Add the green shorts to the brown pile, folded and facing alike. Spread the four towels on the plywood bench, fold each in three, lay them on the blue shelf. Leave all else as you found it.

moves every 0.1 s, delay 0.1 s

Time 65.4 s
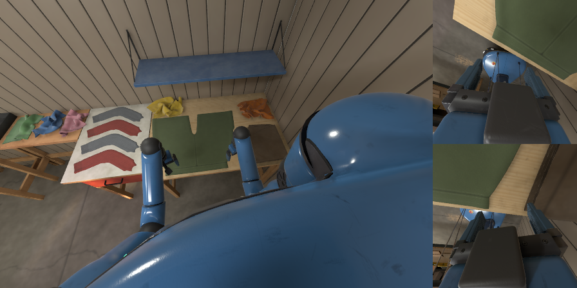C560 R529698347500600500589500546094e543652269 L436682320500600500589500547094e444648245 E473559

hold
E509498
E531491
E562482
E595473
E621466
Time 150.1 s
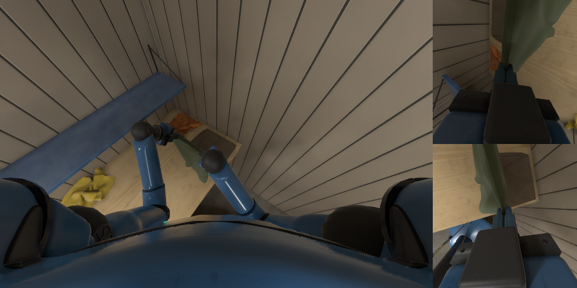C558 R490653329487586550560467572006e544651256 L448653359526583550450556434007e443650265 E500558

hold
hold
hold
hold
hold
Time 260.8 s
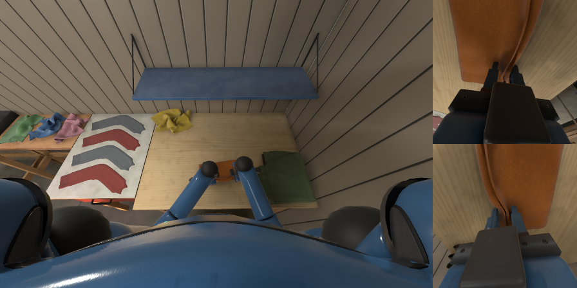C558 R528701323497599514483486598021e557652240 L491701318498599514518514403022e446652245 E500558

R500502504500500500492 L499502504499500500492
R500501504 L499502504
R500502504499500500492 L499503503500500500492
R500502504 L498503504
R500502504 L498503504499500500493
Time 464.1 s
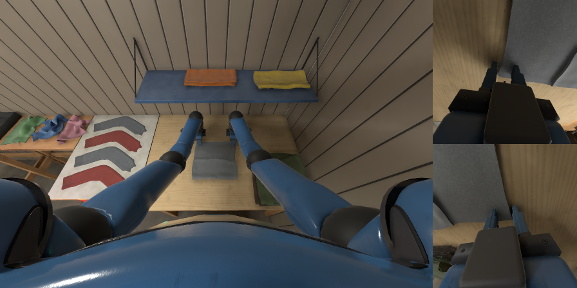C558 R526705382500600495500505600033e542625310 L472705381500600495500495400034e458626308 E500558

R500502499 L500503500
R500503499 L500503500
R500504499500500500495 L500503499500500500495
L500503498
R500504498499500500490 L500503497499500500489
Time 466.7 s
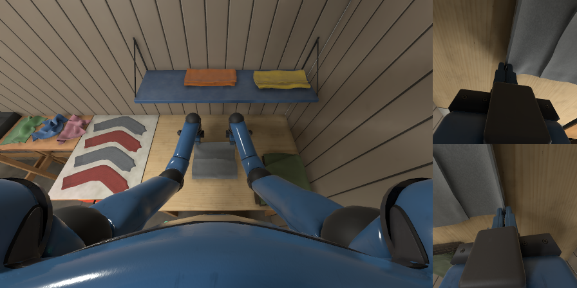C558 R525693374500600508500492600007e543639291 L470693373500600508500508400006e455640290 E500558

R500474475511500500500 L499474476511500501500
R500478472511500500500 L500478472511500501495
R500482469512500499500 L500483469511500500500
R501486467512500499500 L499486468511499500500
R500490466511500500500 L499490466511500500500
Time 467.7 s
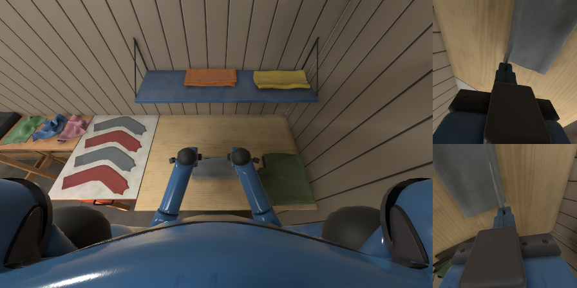C558 R525682339500587549500451587004e557652240 L471682339500587549500549413004e444652238 E500558

R500519471510500500500 L499519471510500500500
R500523475510500500500 L500523475510500500500
R500528480509500500500 L500528480509500500500
R500531485508500500500 L499531485508500500500
R500527490507500500500 L499527489507500500500
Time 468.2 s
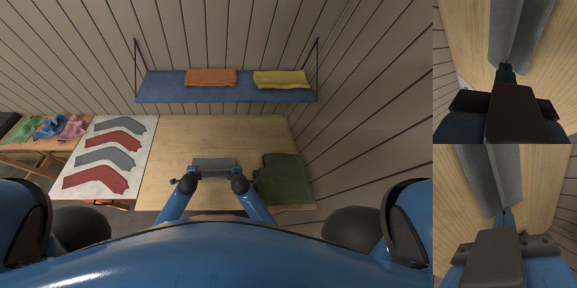C558 R525696326500578563500437578004e570648224 L470696326499578563500563422004e432647219 E500558

R500519493505500500500 L500520493505500500500
R500510497 L500510497
hold
R501500500 L500501500
hold
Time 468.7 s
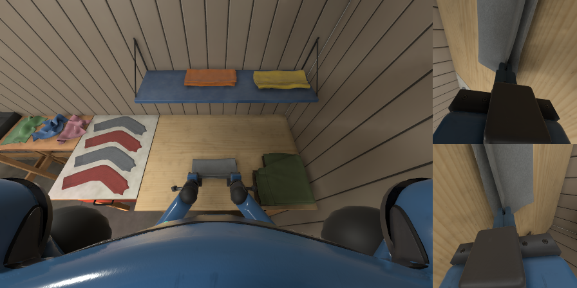C558 R525701324500575566500434575004e572647222 L471701324500575566501566425004e429646217 E500558

hold
R500500500
L499499500
L499500500
L499500500
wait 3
R500499500500500500510 L500499500500500500510
R501498501500500500514 L500498501500500500515
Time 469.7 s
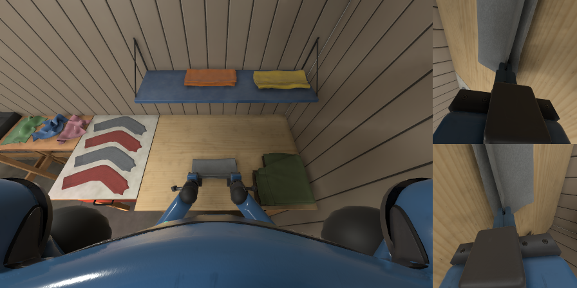C558 R525701324500575566500434575004e572647222 L470701324500575566500566425004e430646217 E500558

R501497501499500500500 L500497501
R500496500499500500524 L499497500499500500524
R499497500 L500497500
R500498500499500500500 L500497501499500500500
R500498501
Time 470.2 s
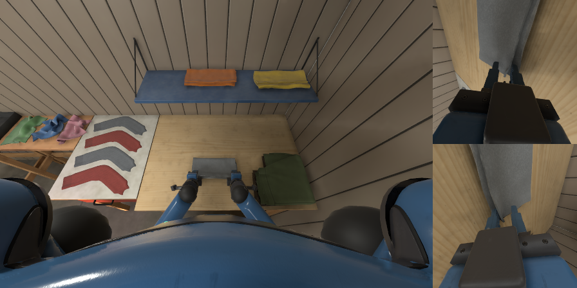C558 R525699325500576565500435576028e572647222 L470699324500576565500565424028e430646218 E500558

L500499500
hold
hold
R500500499497500500500 L500500499497500501500
R500501498493500500500 L500501498493500501500
R500502497489500501500 L501502498488500500500
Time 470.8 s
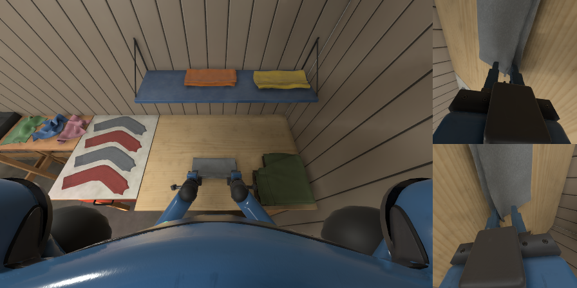C558 R525699324500578562500438578028e570648223 L470699324499578562500562422028e431647219 E500558

R500502496485500501500 L501502497485500500500
R500502496484500500500 L500502496484500500500
R499502495484500500500 L500502495484500500500
R499502494484500500500 L501502494484500500500
R500501494484500500500 L500502494484500500500
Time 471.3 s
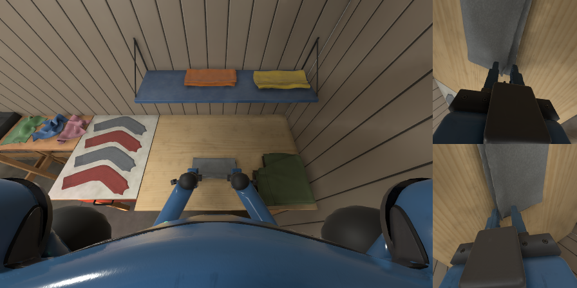C558 R525701322499592538500462592028e563651230 L471700322500592538500538408028e439650228 E500558

R500501493484500500500 L500501493484500500500
R500502490484500500500 L500501490484500500500
R500501485484500500500 L500501485484500500500
R499498481486500500510 L501499480486500500511
R495492482492500500500 L504491482492500500500
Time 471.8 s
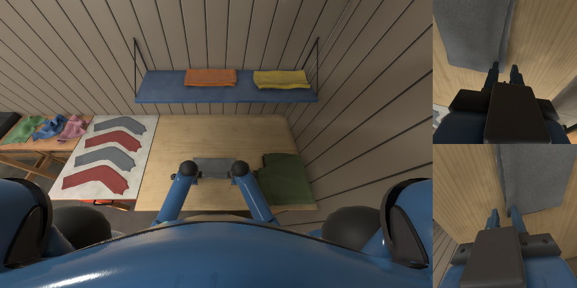C558 R525701316499600509500491600028e558652238 L471701315500600509500509400028e443652236 E500558

R491486488498500500520 L508485489498500500520
R489485501503500500500 L510486501503500500500
R487489514505500500507 L512489514505500500506
R487494522505500500500 L512493522505500500500
R489497524504500500500 L510497524504500500500
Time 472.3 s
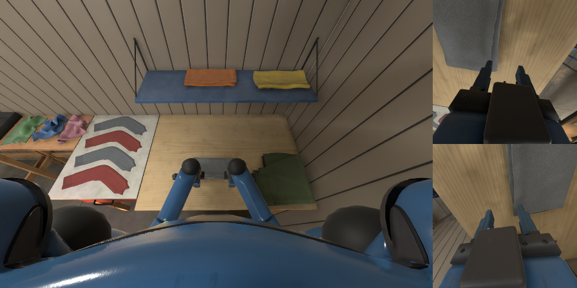C558 R519695316499600510500490600054e556652243 L476695316500600510500510400054e444652240 E500558

R492499520503500500500 L508499519503500500500
R495499513502500500500 L506499513502500500500
R497499506 L503499506
R499499501501500500503 L501499501501500500503
L500500500
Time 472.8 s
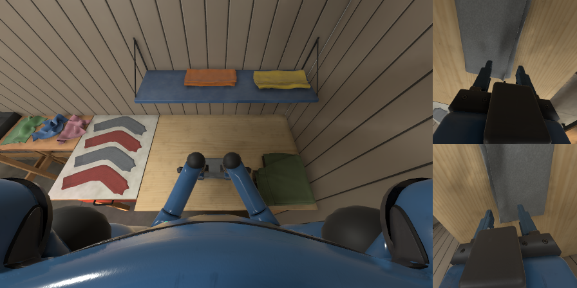C558 R516694323500599514500486599054e554652247 L479694323500599514500514401054e446652244 E500558

hold
hold
hold
hold
R500504501 L500504501
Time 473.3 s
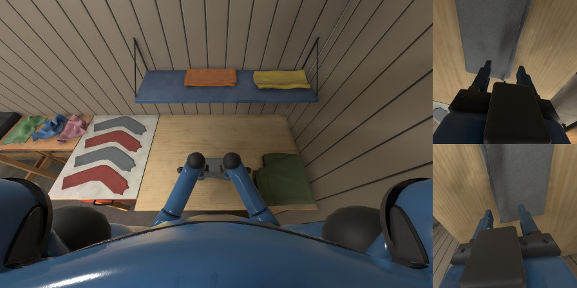C558 R516694323500599514500486599057e554652246 L479694323500599514500514401057e446652244 E500558

R500509501 L500509502
R500515502 L499515502
R500518502 L499518503
R500516501 L500516502
R500511500 L501511500
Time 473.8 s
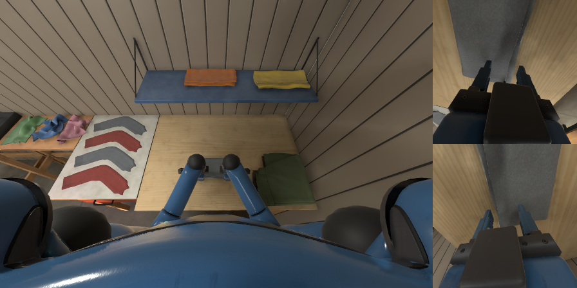C558 R516702324500599514500486599057e554652246 L479702325500599514500514401057e446652244 E500558

R500505500 L500505499
R500501499
L500500500
R500500500
hold
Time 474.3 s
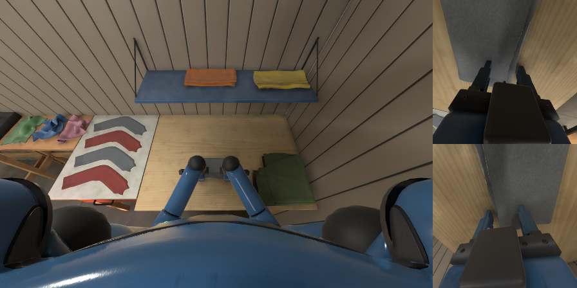C558 R516704324500599514500486599057e554652246 L479704325500599514500514401057e446652244 E500558

R500501500 L500500500
R500502500 L500502500
R500502500 L500503500
R500502500 L500502500
R500503501 L500502500
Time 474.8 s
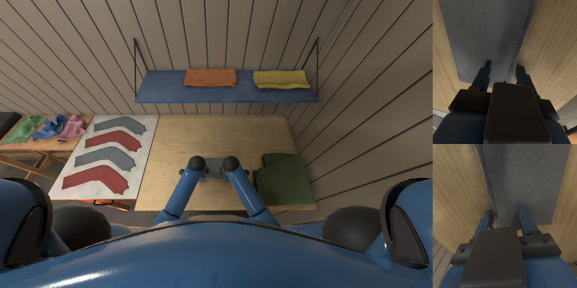C558 R516705324500599514500486599057e554652246 L479705325500599514500514401057e446652244 E500558

R500502501499499500492 L500503501500500500492
R500501501 L500502502
R500501503500500500485 L500501503499500500485
R500501504 L500501503
R500501504500500500478 L500502503499500500491
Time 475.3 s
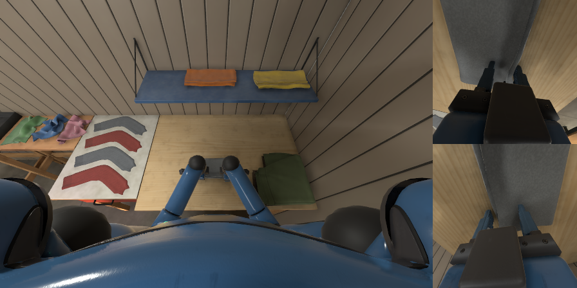C558 R516705325499599514499486599056e554652247 L479705326500599514500514401042e446652245 E500558

R500501503 L500502503
R501501502499500499490 L499502503500500500494
R501502503499500499492 L499502504
R500503503499500500490 L500502503499500500492
R500503503499500500493 L500502504
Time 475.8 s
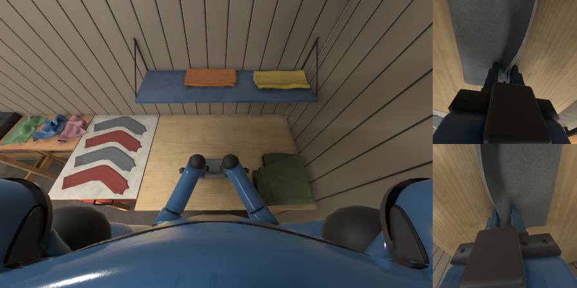C558 R516705328500599514499486599024e553652249 L479705328500599515500515401021e447652246 E500558

R501503503499500500490 L499503503499500500493
R501502503 L499503503
R501503503500500500492 L499503503499499500492
R501503504 L499503504
R501503504499500500494 L499503504500500500494
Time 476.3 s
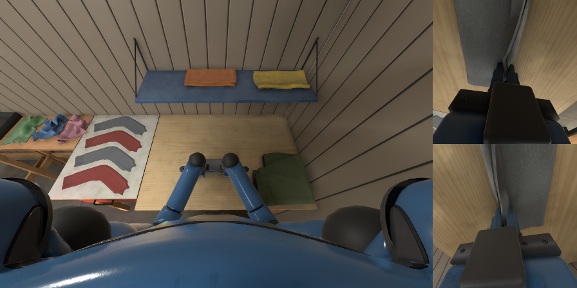C558 R516705329499599515499485599013e553652250 L479705329500599514501514401012e447652248 E500558

R501503504499500499494 L499503505500500500494
R501502504500500499494 L499503505499500501494
L499503503499500501495
L499503502500500500495
hold
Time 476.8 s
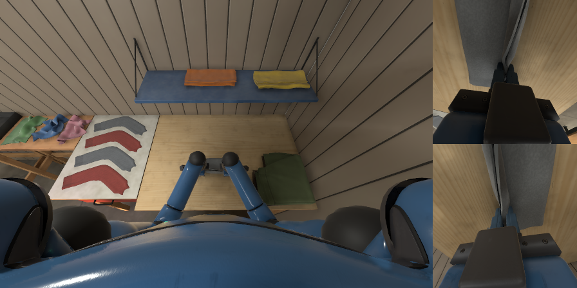C558 R516704330500599514499486599012e552652251 L479704330500599514500514401011e448652249 E500558

L499503501
hold
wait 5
R501501502 L499501501
R501496502e499494501 L499496501e500494501
R501489501e500486501 L499490501e500486501
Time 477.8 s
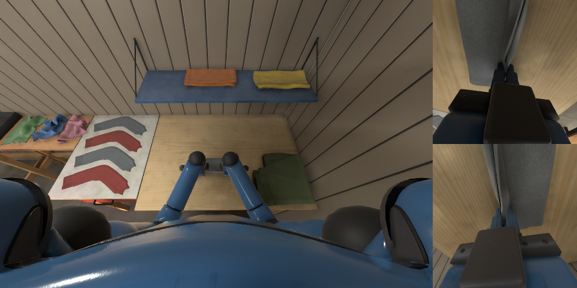C558 R516704330500599514499486599012e552653251 L479704330500599514500514401010e448653248 E500558

R500482501e500480501 L499483501e500480501
R500476500e500479501 L500476500e500479501
R500474499e500479500 L500474499e500479501
R500476499e500479500 L500476500e500479501
R500479500e500479500 L500478500e500479501
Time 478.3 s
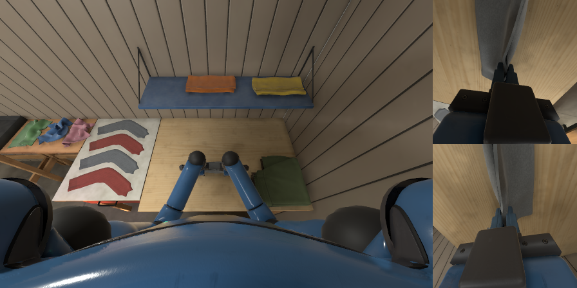C558 R516703330500599514499486599011e552652251 L479703330500599514500514401010e448652249 E500558

R500480500e500479500 L500480500e500479500
R501479500e500479500 L500479500e500479500
R500479500e500479500 L499480500e500479500
R500479500e500479500 L499480500e500479500
R500479500e500479500 L500479499e500479500
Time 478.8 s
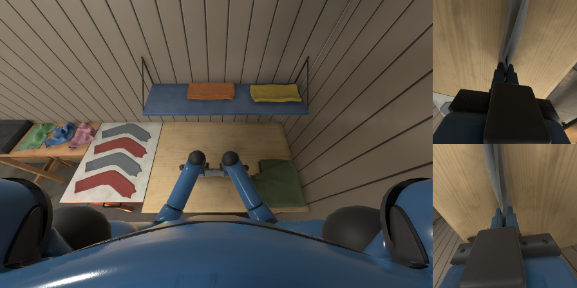C558 R516703330500599514499486599011e552652251 L479703330500599514500514401010e448652248 E500558

R501480500e500479500 L500479499e500479500
R500481500e500479500 L500480500e500479500
R500484499e500479500 L500484500e500479500
R500489499e500484500 L500490500e500484500
hold
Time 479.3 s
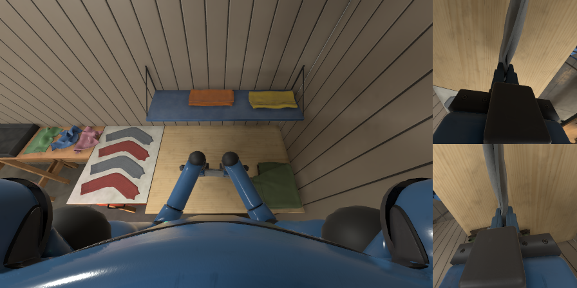C558 R516705330500599514499486599011e552652251 L479705330500599514500514401010e448652248 E500558

hold
hold
hold
hold
hold
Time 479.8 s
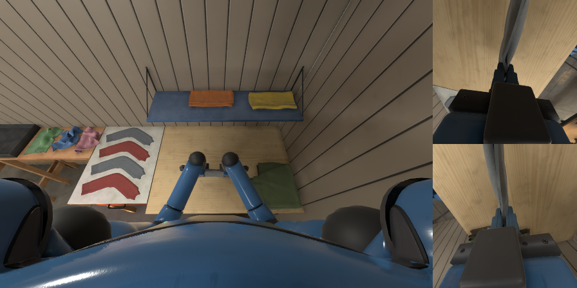C558 R516705330500599514499486599011e552652250 L479705330500599514500514401010e448652248 E500558

hold
hold
hold
hold
hold
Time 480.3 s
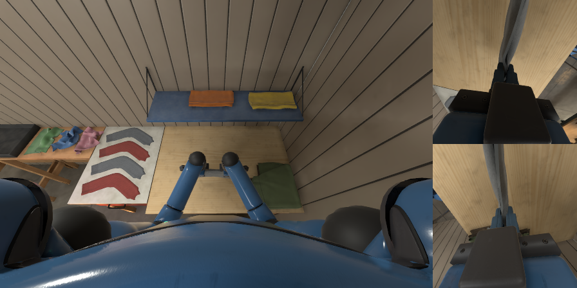C558 R516705330500599514499486599011e552652251 L479705330500599514500514401010e448652248 E500558

hold
hold
hold
hold
hold
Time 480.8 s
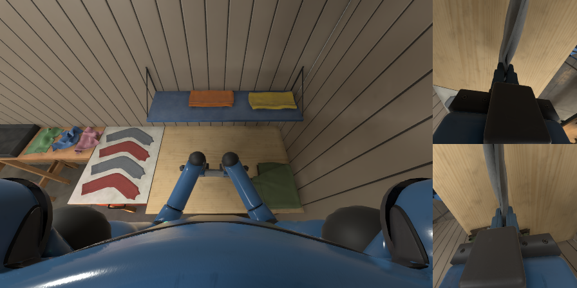C558 R516705330500599514499486599011e552652251 L479705330500599514500514401010e448652248 E500558

hold
hold
R500498501 L499498500
R498491503502500500500 L497490502502500500500
R496481505504500500500 L496481505505500500500
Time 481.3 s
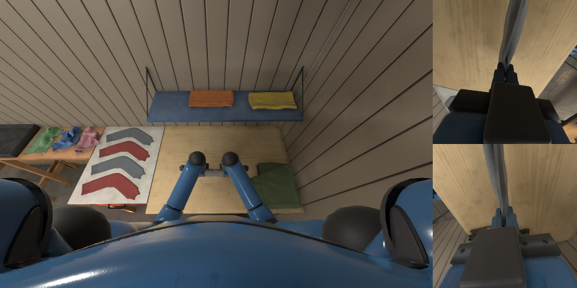C558 R515703330500599515499485599011e552652251 L478703330500599515500515401010e448652248 E500558

R494469507507500500500 L493470507507500500500
R492460510509500500500 L491461509509500501500
R490457510510500500500 L490457510510500501500
R490458511510501500500 L490457511510500500500
R490458512510501500500 L489458512510500500500
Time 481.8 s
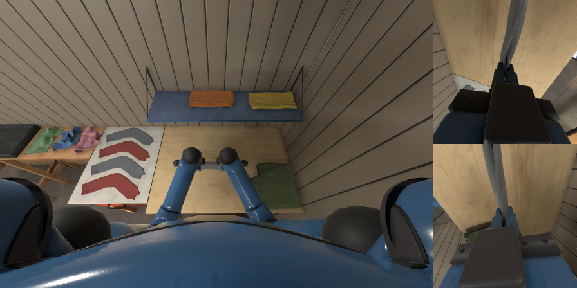C558 R511683336500595531500469595011e550652253 L474682336500595531500531405010e447652247 E500558

R489458513509500500500 L488458513510499500500
R487459513509500500500 L487459513510499500500
R486459514509500500500 L486459514509500501500
R484459514509500500500 L484459515509500501500
R483460515508500500500 L483460515509500500500
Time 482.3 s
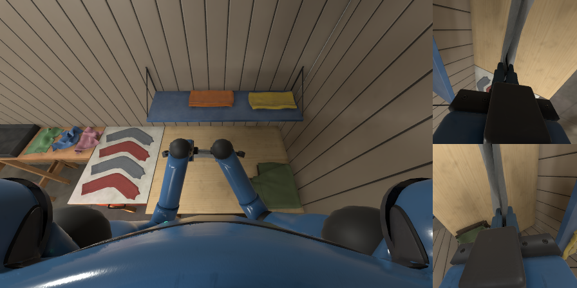C558 R503659343499588548500452588011e543650261 L466659343500588547500547412009e448652251 E500558

R483461515508500500500 L482461515509500500500
R482461515508500500500 L482461515509500500500
R481461516508500500500 L481461516508500501500
R481463517508500500500 L480462517508500501500
R480464519508500500500 L480464519508499500500
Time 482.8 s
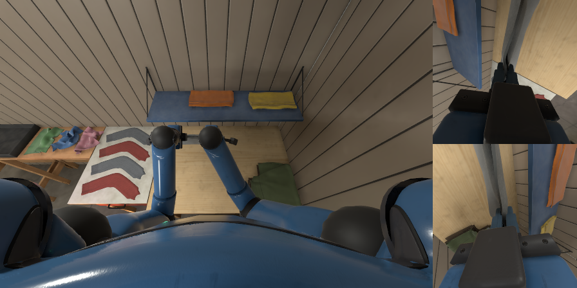C558 R492636353499579561500439579011e532645272 L455636352500579561500561421009e449650264 E500558

R478465521507500500500 L479466521508499500500
R477468523506500500500 L477468523507500500500
R476471525506500500500 L475471525507500500500
R474475527506500500500 L474475528506500500500
R473479530505500500500 L473479530506500500500
